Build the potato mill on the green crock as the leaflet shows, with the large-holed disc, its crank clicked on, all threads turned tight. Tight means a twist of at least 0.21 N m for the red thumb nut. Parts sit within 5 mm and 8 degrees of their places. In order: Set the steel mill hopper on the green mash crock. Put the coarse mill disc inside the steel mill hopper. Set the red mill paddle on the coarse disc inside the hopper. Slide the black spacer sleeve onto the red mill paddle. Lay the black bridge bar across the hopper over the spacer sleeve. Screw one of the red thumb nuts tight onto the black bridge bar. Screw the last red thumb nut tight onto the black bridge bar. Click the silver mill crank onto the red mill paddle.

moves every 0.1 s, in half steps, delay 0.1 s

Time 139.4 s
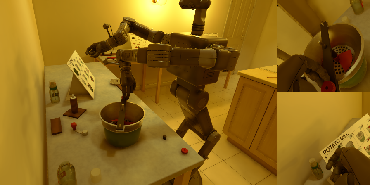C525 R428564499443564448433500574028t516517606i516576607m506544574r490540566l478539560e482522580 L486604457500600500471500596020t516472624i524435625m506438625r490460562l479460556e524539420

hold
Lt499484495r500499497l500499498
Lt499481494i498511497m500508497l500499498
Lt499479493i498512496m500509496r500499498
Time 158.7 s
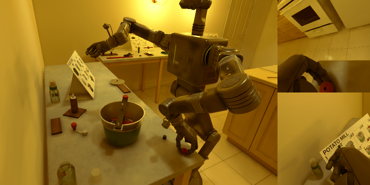C525 R429563498443564448433500574028t516517606i516576607m506544574r490540566l478539560e482522580 L561642400500600500409500540025t515474625i524435626m506434626r490460566l479461560e578551365

Lt501489497i499505498m500503498r500500499l500500499
Lt502481494i498508497m500507497r500500497l500500497
L502496501t502477493i498511497m500509497
L502486501t502479493r500500497l501500497
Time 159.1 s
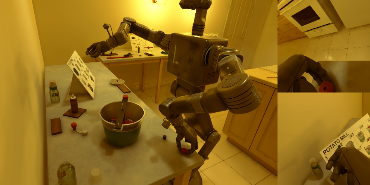C525 R429564498443564448433500574028t516517606i516576607m506544574r490540566l478539560e482523580 L561642400500600500409500540022t515472624i524436625m506434625r490460564l479461558e578551365

L502470501i499512496m500510496r500500497l501499498
L502452501t502480494r500500497l501499498
L502444501i498512496r500500497l500500498
L502458501
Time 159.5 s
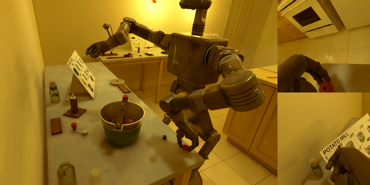C525 R429564498443564448433500574028t516517606i516576607m506544574r490540566l478539560e482523580 L561636400500600500409500540021t515472624i525437625m506434625r490460561l479460555e580549364

Lr500499497l500500498
hold
hold
Lt503479494r499499499l500499499
L498494499500502500500
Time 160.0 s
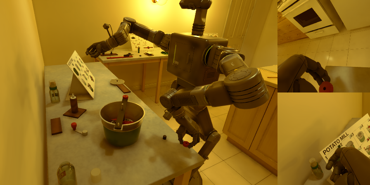C525 R429564498443564448433500574028t516517606i516576607m506544574r490540566l478539560e482523580 L561632400500600500409500540021t515472624i524437625m506435625r490459558l479460552e581546364

L481474498500510500500
L460450497500522500500t504479493r500499499l500499499
L431436496500538500500
L408432493500550500500
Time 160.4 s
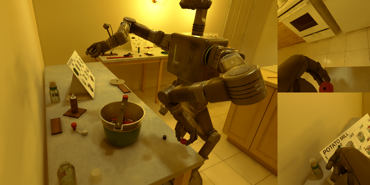C525 R429563498443564448433500574028t516517606i516576607m506544574r490540566l478539560e482523580 L556626400500600500413500549021t515472624i524436625m506435625r490458557l478459551e579544364

L392430491500556500500t502486496i499508498m499507498r500499499e440448527
L389430492500558500500e447446528
L386430492499558502500e450450530
L388430494499558502500e458454529
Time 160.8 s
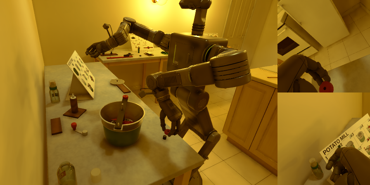C525 R428564499443564448433500574028t516517606i516576607m506544574r490540566l478539560e482522580 L535613398501600500437500578022t515472624i524436626m506435625r490457556l478458551e569534369

L386430492500558500500t503483495i498509497m500508497e464456528
L389434492500558500500t503481494i498511496m500509496e474456525
L387430491499560502500t503479493i498512496m500510496
L389432492499560502500
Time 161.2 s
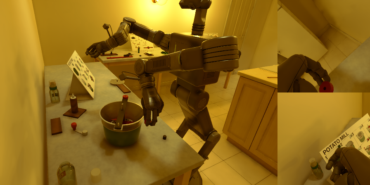C525 R428564499443564448433500574028t516517606i516576607m506544574r490540566l478539560e482522580 L512600397501600500472500596021t516472624i524436625m506435625r490457556l478458551e562526374

L393438493500556500500i498511497
L399450492500552500500
L423482493500538503500
L449514495500524503500
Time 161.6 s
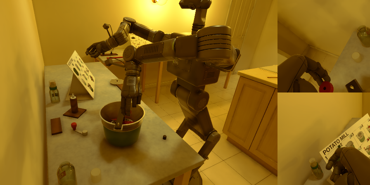C525 R428564499443564448433500574028t516517606i516576607m506544574r490540566l478539560e482522580 L491589395501600500508500600021t516472624i524436626m506435625r490457556l478458551e557520379

L480522497500510503500
L496512499t501483495i498510497m500508497
Lt501486496i498508497m500507497
hold
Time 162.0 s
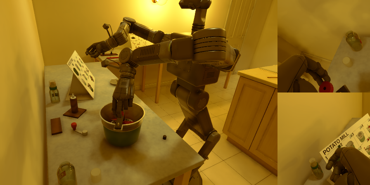C525 R428564499443564448433500574028t516517606i516576607m506544574r490540566l478539560e482522581 L486592395500600500515500599021t516472624i524436626m506435625r490457556l478458551e555522380

Lm500507498
L501498498500500500500i499508498m500506498
L500502500
L494514505
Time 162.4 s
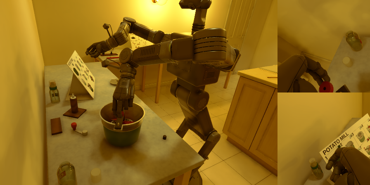C525 R428564499443564448433500574028t516517606i516576607m506544574r490540566l478539560e482522581 L486592395500600500515500599022t516472624i524436625m506435625r490457556l478458551e555522380

L486530512498500499500
L487540510
L494540508
L500526503
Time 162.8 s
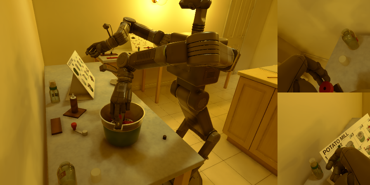C525 R428564499443564448433500574028t516517606i516576607m506544574r490540566l478539560e482522581 L484598396501600499515501599022t516472624i524436625m506435625r490457556l478458551e551524382

hold
hold
hold
hold
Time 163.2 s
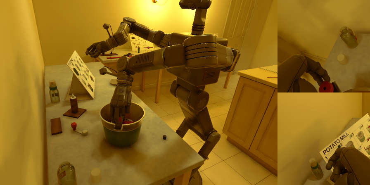C525 R429564499443564448433500574028t516517606i516576607m506544574r490540566l478539560e482522581 L484601397501600499515501599022t516472624i524436625m506435625r490457556l478458551e550526382

hold
L503500500
L503502500
L503504500
L503504500
L503506500
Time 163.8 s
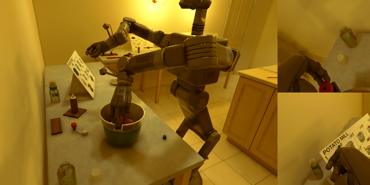C525 R428564499443564448433500574028t516517606i516576607m506544574r490540566l478539560e482522581 L484601397501600499515501599022t516472624i524436625m506435625r490457556l478458551e550527382

L503508500
hold
L504504501501500498500t501484496m500507498
Lt501482495i498510497m500508497
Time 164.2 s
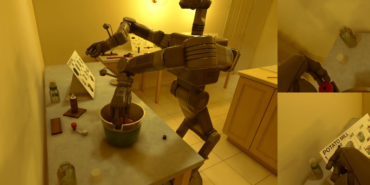C525 R429564499443564448433500574028t516517606i516576607m506544574r490540566l478539560e482522581 L484602397501600499515501599022t516472624i524436625m506435625r490457556l478458551e550527382

Lt502480494i498511497m500509497
Lm499510496
L504500501t502479494
L506492499
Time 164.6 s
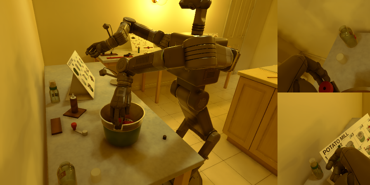C525 R428564499443564448433500574028t516517606i516576607m506544574r490540566l478539560e482522580 L484602397501600499515501599021t515472624i524436625m506435625r490457556l478458551e550527382

L506490499
L505492496t502483495i499510497m500508497
Lt502486496i499508497m500506498
L502502497
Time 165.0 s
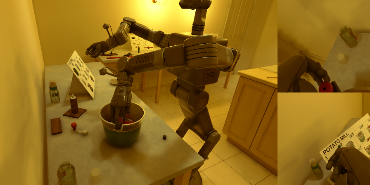C525 R428564499443564448433500574028t516517606i516576607m506544574r490540566l478539560e482522581 L484601397501600499515500599021t515472624i524436626m505435625r490457556l478458551e550527382

L503504500
L503508500
L503506500
hold
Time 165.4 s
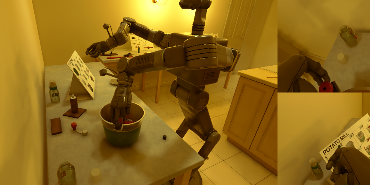C525 R428564499443564448433500574028t516517606i516576607m506544574r490540566l478539560e482522581 L484602397501600499515501599022t515472624i524436625m506435625r490457556l478458551e550527382

Lt502483495i498508498m500507498
Lt502481494i498509497m500508497
Lt502479493i498511497m500509497
hold
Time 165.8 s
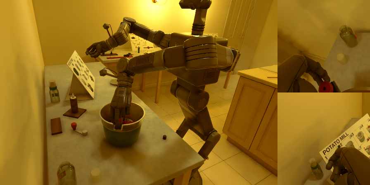C525 R428564499443564448433500574028t516517606i516576607m506544574r490540566l478539560e482522581 L484602397501600499515501599021t515472624i523436625m506435625r490457556l478458551e550527382

L503496500
L503490500
L502490501
L500494503t501486497i499508498m500507498
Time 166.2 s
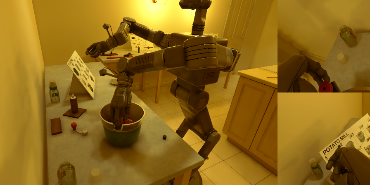C525 R428564499443564448433500574028t516517606i516576607m506544574r490540566l478539560e482522580 L484602397502600499515500599021t515471624i523436625m506435625r490457556l478458551e550527382

L502500504
L502504501
L503506500t502485496
L503506500
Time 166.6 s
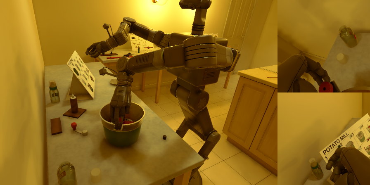C525 R428564499443564448433500574028t516517606i516576607m506544574r490540566l478539560e482522581 L484602397501600499515500599022t515472625i524437626m506435625r490457556l478458551e550527382

L503504500
L503504500t503483495i499508497m500508497
Lt503481494i499510497m500509497
Lt503479493m500510496
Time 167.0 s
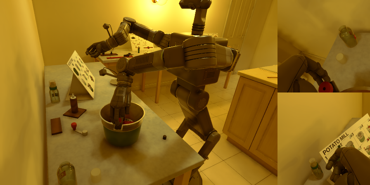C525 R429564499443564448433500574028t516517606i516576607m506544574r490540566l478539560e482522581 L484602397501600499515501599021t515472624i524437625m506435625r490457556l478458551e550527382

Li498510497
L503500500
L503492500
L506490499
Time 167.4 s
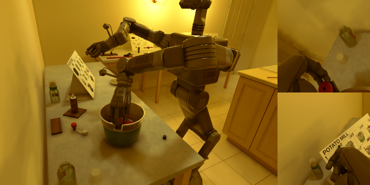C525 R428564499443564448433500574028t516517606i516576607m506544574r490540566l478539560e482522580 L484602397501600499515501599021t515472624i524437625m506435625r490457556l478458551e550527382

Lt503483495i498509497m500508497
L506498499t502486496i499507498m500507498
L506500499
L506504499
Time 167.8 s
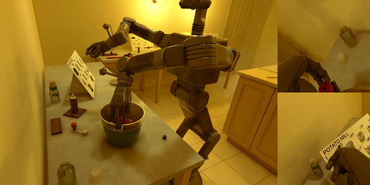C525 R428564499443564448433500574028t516517606i516576607m506544574r490540566l478539560e482522581 L484601397501600499515500599021t515472624i524437625m506435625r490457556l478458551e550527382

L503508500
L503508500
hold
Lt502483495i498508497m500508497
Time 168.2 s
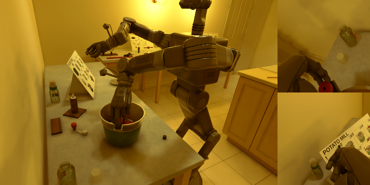C525 R429563499443564448433500574028t516517606i516576607m506544574r490540566l478539560e482522581 L484602397501600499515501599021t515472624i524437625m506435625r490457556l478458551e550527382

Lt503481495i498510497m500509497
Lt503479493m500510496
L503502500
L503496500
